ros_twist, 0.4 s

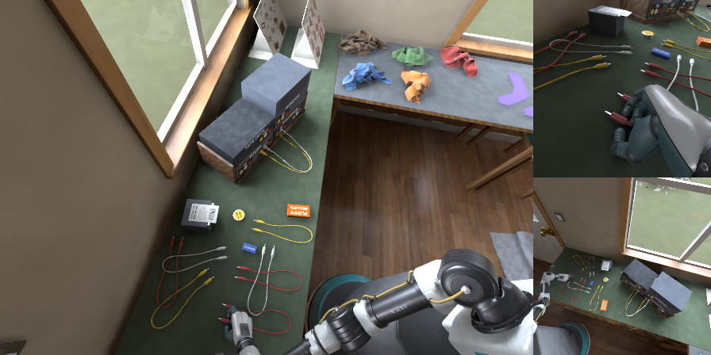R 537 -432 -3, 38 -33 -87, -65 -76 0, 11, tips 17 28 106, 18 65 108, 6 43 74, -10 40 66, -21 39 59. Base. Camera 426 -395 1054, -30 -37 -88, -81 58 3

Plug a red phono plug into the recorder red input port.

twist: {linear: {x: 0.000, y: 0.000, z: 0.000}, angular: {x: 0.00, y: 0.00, z: 0.00}}
gripper: {position: 0.004}
thumb: {thumb_x: 0.001, thumb_y: 0.014, thumb_z: 0.001}
index: {index_x: 0.002, index_y: -0.015, index_z: 0.001}
middle: {middle_x: 0.000, middle_y: 0.000, middle_z: 0.000}
ring: {ring_x: 0.000, ring_y: 0.000, ring_z: 0.000}
little: {little_x: 0.000, little_y: 0.000, little_z: 0.000}
cmd_vel: {linear: {x: 0.000, y: 0.000}, angular: {z: 0.000}}
